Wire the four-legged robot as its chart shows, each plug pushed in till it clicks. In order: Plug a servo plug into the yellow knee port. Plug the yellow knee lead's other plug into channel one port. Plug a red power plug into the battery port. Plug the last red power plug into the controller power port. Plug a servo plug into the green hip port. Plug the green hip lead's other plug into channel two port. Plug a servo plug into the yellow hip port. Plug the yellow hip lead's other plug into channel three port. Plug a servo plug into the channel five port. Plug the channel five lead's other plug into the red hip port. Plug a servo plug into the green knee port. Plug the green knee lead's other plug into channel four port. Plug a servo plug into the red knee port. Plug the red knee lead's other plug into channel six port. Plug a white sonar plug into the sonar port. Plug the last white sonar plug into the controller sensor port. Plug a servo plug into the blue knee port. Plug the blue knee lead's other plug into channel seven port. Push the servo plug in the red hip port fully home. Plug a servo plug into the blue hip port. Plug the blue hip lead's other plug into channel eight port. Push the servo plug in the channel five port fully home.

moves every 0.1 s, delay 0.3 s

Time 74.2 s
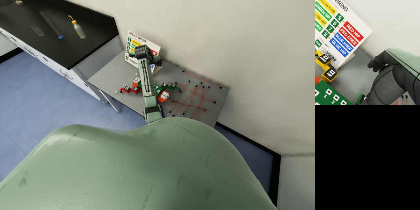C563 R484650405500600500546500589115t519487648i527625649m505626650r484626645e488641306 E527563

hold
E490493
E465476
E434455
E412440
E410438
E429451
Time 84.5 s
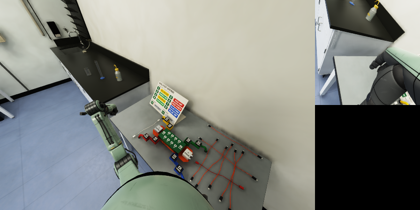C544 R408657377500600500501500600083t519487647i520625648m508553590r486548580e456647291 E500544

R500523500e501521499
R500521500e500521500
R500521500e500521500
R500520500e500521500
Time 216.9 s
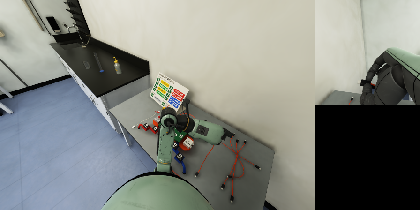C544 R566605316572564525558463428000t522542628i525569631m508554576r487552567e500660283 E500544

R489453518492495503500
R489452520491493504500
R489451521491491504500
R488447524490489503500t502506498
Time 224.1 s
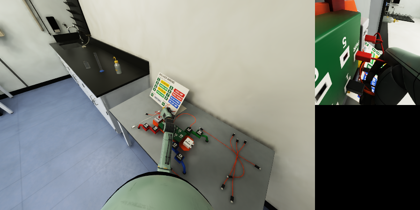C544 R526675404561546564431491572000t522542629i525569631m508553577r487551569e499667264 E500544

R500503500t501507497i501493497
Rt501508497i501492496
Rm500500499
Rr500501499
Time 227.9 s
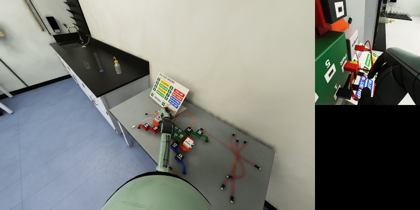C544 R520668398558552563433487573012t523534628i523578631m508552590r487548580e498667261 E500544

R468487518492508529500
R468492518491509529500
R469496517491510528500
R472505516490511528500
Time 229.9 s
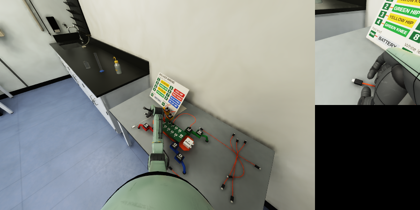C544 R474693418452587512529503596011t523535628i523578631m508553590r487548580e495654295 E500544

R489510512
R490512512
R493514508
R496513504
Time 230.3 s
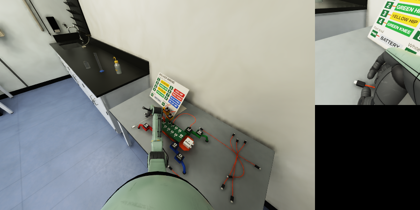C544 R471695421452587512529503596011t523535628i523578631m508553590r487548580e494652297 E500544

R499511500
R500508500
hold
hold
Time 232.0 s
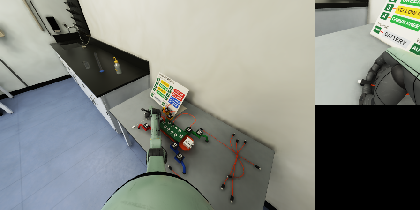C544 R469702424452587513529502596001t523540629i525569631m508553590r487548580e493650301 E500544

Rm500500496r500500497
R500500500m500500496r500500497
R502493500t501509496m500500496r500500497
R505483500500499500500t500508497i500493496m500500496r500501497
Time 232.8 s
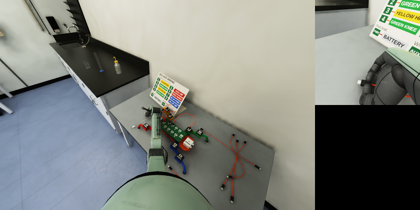C544 R470697424452587512528502596000t522541628i525568631m508553580r487549571e494650301 E500544

R525445513507490489500t501506498r500502499
R526445512508489487500t501507497i501493496
R528447507509488486500t501506498i501494497r499501499
R531449501510488484500t501504499i501496498
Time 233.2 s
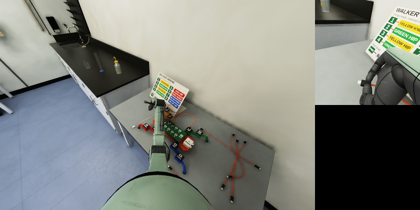C544 R480676428461591515518491598001t522541628i524568631m508554576r487550568e497648304 E500544

R534452493510488483500i501495498
R537455486510488482500t501505498i501494497
R539461478510488481500t501506497
R540465473510488480500t501507497i501493496
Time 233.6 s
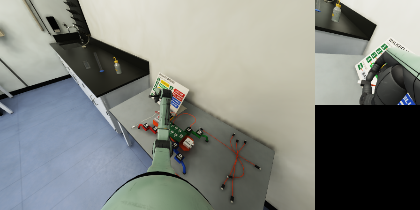C544 R494653430480595523496475597001t522541629i524569631m508554576r486552567e501643309 E500544

R540468471510489479500t501508497i502492496
R539470468510489478500t501509496
R537479463509490478500
R535491459508491478500i501491495
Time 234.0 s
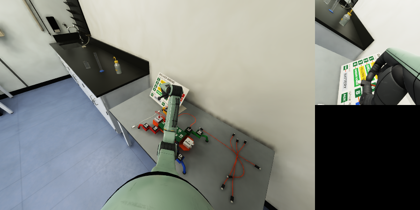C544 R512635420503593537470465589001t522541628i524568631m508554576r486552567e508644307 E500544

R527509457508491478500
R518524457508492478500
R510534460507494480500
R504539463506495482500
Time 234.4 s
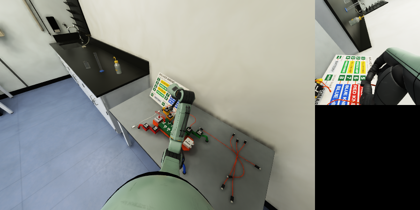C544 R528627404527581553445468577000t522542628i525568631m508554576r486552567e514650298 E500544

R502541465505495483500
R503542466504496483500
R503543467504496485500t501505498i501494497
R502545471504497488500t501504499i501496498
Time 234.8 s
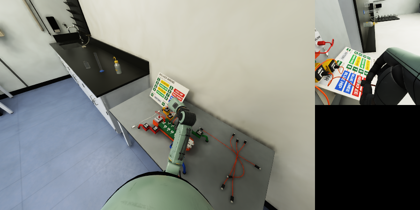C544 R533642387543564564430479568000t522542628i524568631m508554576r486552567e509663275 E500544

R502544477503498491500m500500501r501500501
R502539488
R501529497
R500515500499501500500
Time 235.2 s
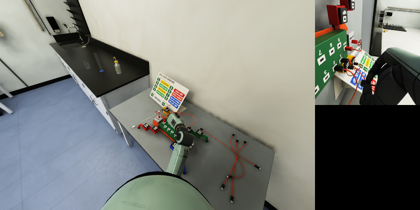C544 R534660374551550570423490563001t522541629i524569631m508554576r486552567e498669250 E500544

Rr500499501
hold
hold
R500506500501501500500m500500501
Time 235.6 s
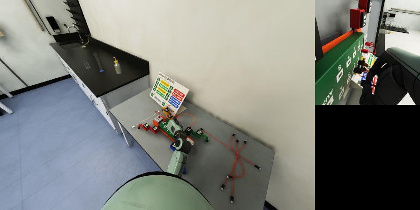C544 R535670372552548570423492563001t522541629i525569631m508554577r487552568e494669241 E500544

R500512499503501501500
R499512499502501501500t501505498i501495498
R500508499t501504498
R500505500
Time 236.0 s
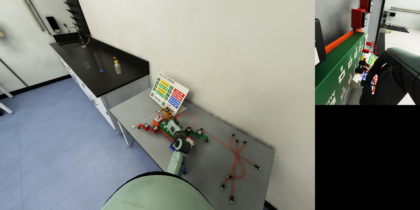C544 R535672371553548570423491564001t522541629i525569631m508554577r487551569e494669241 E500544

R500504500
R500503500
R500503500
R500503500
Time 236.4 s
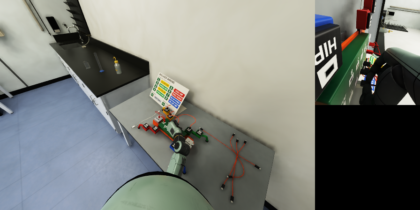C544 R535675371553547570424490564001t522541629i525568631m508554578r487551569e493669239 E500544

R500503500
Rt501505498
Ri501495497m500500499r500500499
Rt501506498i501494497r500501499
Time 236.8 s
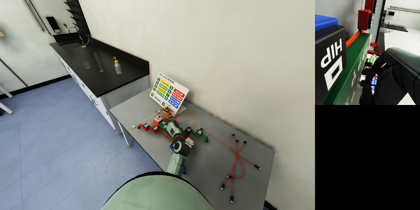C544 R535676371553547571424490564001t522541629i525568631m508554578r487551569e493669238 E500544

Rt501507497i501493496
Rt501509496i501491495
R500503500t502514493i502487492
R500505500t503515493i503486492
Rm500500499
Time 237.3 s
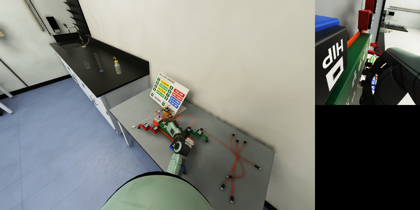C544 R535676371553547571424490564000t522541628i525568631m508554577r487552568e493669238 E500544

Ri501485491
R501504500
hold
hold
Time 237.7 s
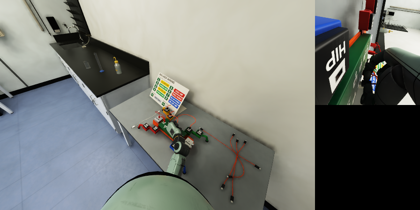C544 R535677372553547571424489564000t521543628i532568631m508554576r487552568e493669238 E500544

Rt506513493i492486490r500500499
hold
Rt508513493
R501504501
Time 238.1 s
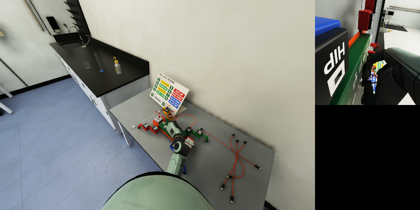C544 R534677372553547571424489564000t520544628i535567631m508554576r487552568e493669238 E500544

R501506501
R501507501
R502507501
R502507502
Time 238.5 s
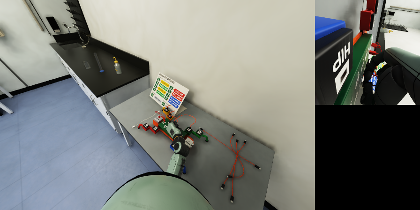C544 R535678371553547571424490564000t521543628i530568631m508554576r487552567e493669238 E500544

hold
Rt506514493i498484490
hold
hold
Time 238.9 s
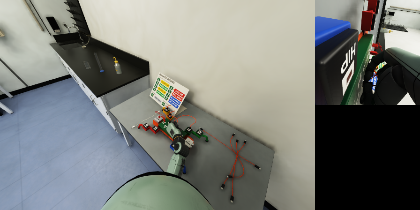C544 R535679372553547571424490564000t522543628i530568631m508554576r487552567e493669238 E500544

Rt507515493i501485491
R501502501
R500498500i502486492
R500497500
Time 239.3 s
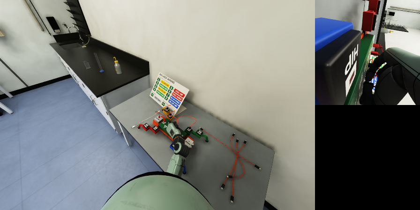C544 R535679371553547571424490564000t522542628i526568631m508554576r487552567e493669238 E500544

R499498500
R499498500501500500500
hold
hold
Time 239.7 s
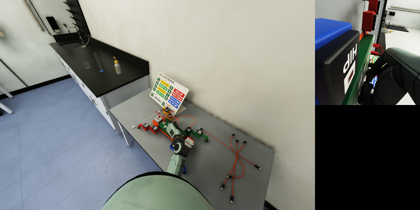C544 R534679371553547570424490564000t526541629i524568631m508554576r487552567e492669237 E500544

hold
Rt500509495i501493496
Rt500501500i500499500
Rt500499500i500501500
hold
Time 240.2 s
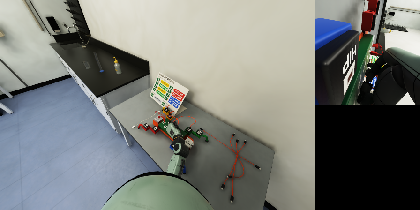C544 R534679371553547571424490564000t527541630i525567631m508554576r487552567e492669237 E500544

Rt500499500i500502500
Rt500498500i500502500
Rt499496500i499506500m500499503r500499503
Rt498493500i499509499m500500507r500497507
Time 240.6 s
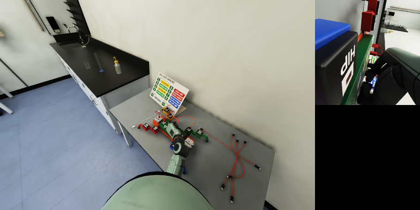C544 R534678371553547571424490564001t527540630i525568631m508554576r487552567e492669237 E500544

Rt497495500i499508500m500500507r500497509
Rt497498499m500500507r500498508
Rm500499506r500500505
Rm500499505r500500503
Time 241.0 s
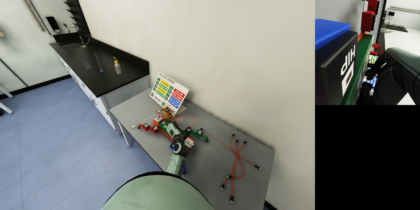C544 R534678371553547571424490564010t525535630i524576630m508553581r487549572e492669237 E500544

Rm500500503
Rr500500501
R498498497m500500501
R493494490
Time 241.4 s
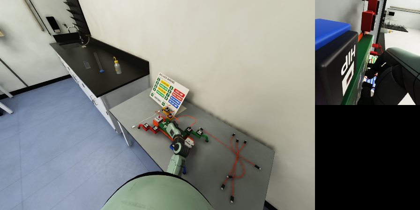C544 R534678371553547571424490564012t523534629i523578631m508552588r487548579e492669237 E500544

R489486485
R488475484
R491467487
R495466492
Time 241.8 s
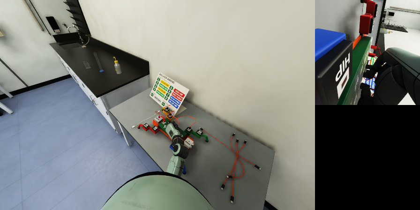C544 R532677368553547571424490564012t523534629i523578631m508552589r487548579e491669235 E500544

R497473496
R499486499
hold
hold
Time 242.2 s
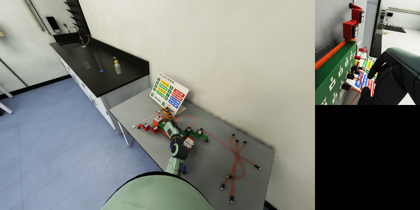C544 R529663363553547571424490564012t523534629i523578631m508552589r487548579e490669233 E500544

R500500500
Rt500500501i500501502
Rt500493509i498509511
Rt500482518i496526518
Rt499465518i497535515
Rt498462509i499530506
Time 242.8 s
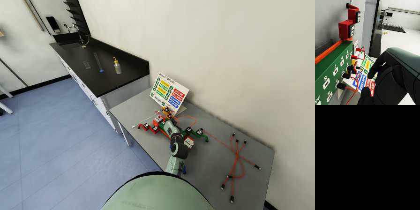C544 R528661363553547571424490564013t523534629i523580632m508552589r487548579e491669234 E500544

Rt498473501i500520499
Rt498487498
hold
hold
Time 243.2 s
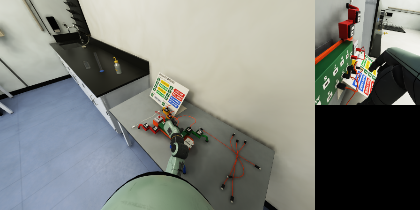C544 R528661363553547571424490564071t521495649i520619650m508552589r487548579e491669233 E500544

R505495506t499507501i500497501
R510491512499500501500t500511501i500494502
R509495512493504506500t500513501i500491502
R505501509488509512500t500512500i500490501
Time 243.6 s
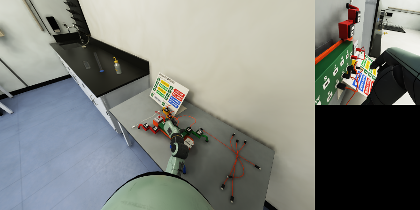C544 R529661363553547571424490564082t520488647i519625648m508552589r487548579e491669234 E500544

R502501506485513516500t500511500i500490500
R501499505484516517500t500511500i500491499
R502498505485519516500t500511500i500491499
R501499506486522516500t500511500i500490500
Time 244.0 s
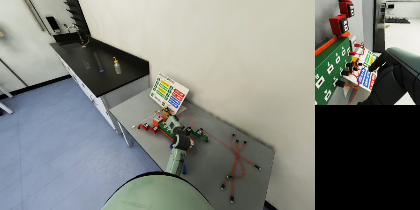C544 R532660367552561559431489572060t520504649i519613651m508552589r487548579e496669244 E500544

R501499506488524515500t500510500i500490500
R501499505490526513500t500509500i500489500
R501499504492527512500t500508500i500489500
R502500504494528511500t500509500i500489500
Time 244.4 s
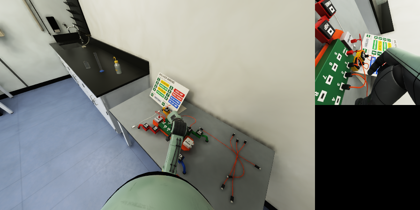C544 R532660368547584528459492591040t520517649i520601650m508552589r487548579e501667261 E500544

R502501504496528509500t500509500i501489500
R502501504498529508500t500509500i501489500
R502501503499529507500t500501499i500497499
R502501502501529506500t501509498i501490498m500500498r500500498
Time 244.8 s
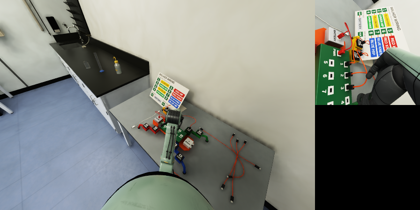C544 R533661369536593500501499600022t520528649i520587650m508552589r487548579e502663274 E500544

R502501502502530504500t500501500i500498500m499500500r500500501
R502502501503529503500t500502500i500498500r500500501
R502507502504524502500t500510497i501490497m500500498r500500498
R503511503503517501500t500499501i500500501m500500501r499500500
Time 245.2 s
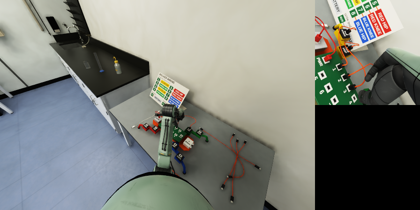C544 R533662369523596487545502589009t520536648i521576649m508552588r487548579e501660282 E500544

R503508502502509501500t500505499i500496499m500500499r500500499
Rt499494502i499507502m500500502r500500502
R500501500i500504501
Ri499504501r500500501
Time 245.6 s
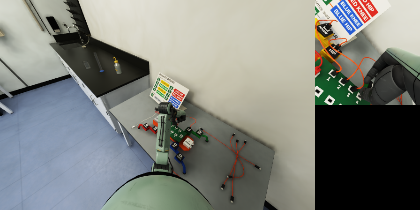C544 R534665370515598485571500570004t520539648i521573649m508552588r486548579e499659285 E500544

hold
hold
R501507500
R502513500499500500500
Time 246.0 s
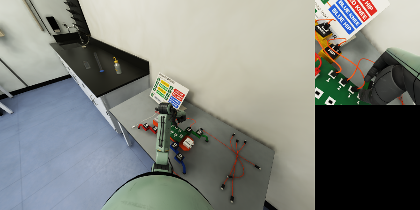C544 R534665370514598486572500570009t519536649i521577650m508552590r487548580e499659285 E500544

R502515500
R501514499
R500512499
R500508500i500501501
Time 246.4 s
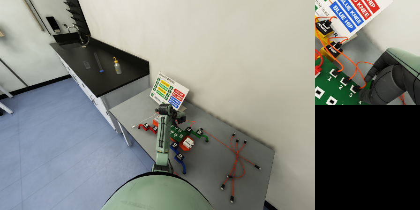C544 R535669370514598485572500570010t519535649i521577650m508552590r487548580e499660284 E500544

R500506500
R500504500
R500502500
hold
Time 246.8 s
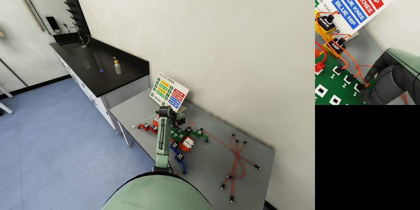C544 R535674370514598485572500570010t519535649i521577650m508552590r487548580e499661282 E500544

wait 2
Rt500502500i500496499
Rt501505500i501493500
hold
Rt500505500i500494500
Rt500504500i501493500
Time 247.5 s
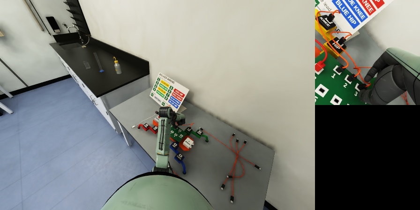C544 R535674370514598485572500570010t519536649i521577651m508552590r487548580e499661281 E500544

Rt500499500i501493500
Rt500499500i501492500
Ri501491498
Ri501491498
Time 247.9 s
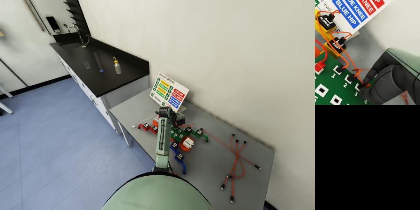C544 R535674370514598485572500570001t520541649i521570651m508552590r487548580e499661281 E500544

Rt501511497i502489496m500500499r500500499
Rt501522494i503481493m500500496r500500496
Rt502528491i505474489
Ri505474489m500500496r500500496
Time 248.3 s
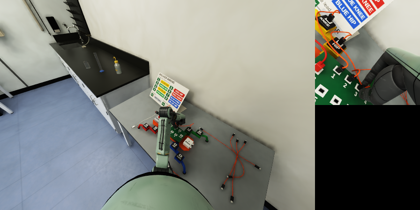C544 R535674370515598485572500570001t520537649i522564651m508552590r487548580e499661281 E500544

Rm500500496r500500497
Rm500500496r500500497
Rm500500496r500501497
Rm500500496r500501497
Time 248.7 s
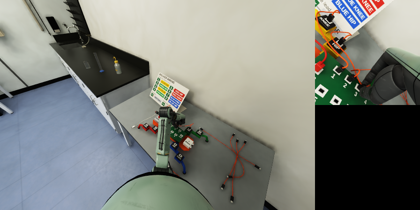C544 R535674370515598485572500570000t520541649i522564651m508552585r487548576e499661281 E500544

hold
R500500501m500500497r500501497
hold
R499499501m500501498r500501497
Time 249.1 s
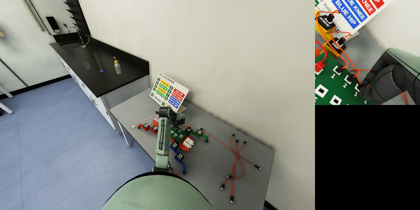C544 R535674370515598485572500570000t520541649i522564651m508552580r487549572e499661281 E500544

hold
R499501500
R499502500
R499504500
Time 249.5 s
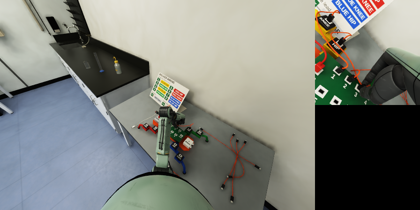C544 R535674370515598485572500570000t519541649i522564651m508553577r486550569e499661281 E500544

R499505500
R499506500
R500507500
R500506499
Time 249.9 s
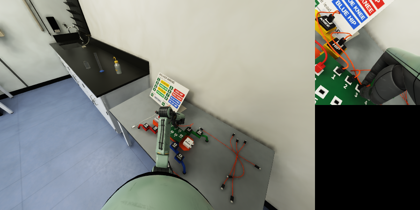C544 R535674371515598485572500570000t519541649i522564651m508553577r486551567e499661282 E500544

hold
hold
hold
R499507499
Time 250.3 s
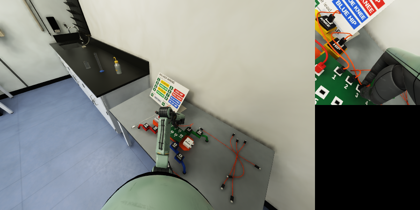C544 R535675371515598485572500570000t518541649i522564651m508553577r486551567e499661282 E500544

hold
hold
R499509499
hold
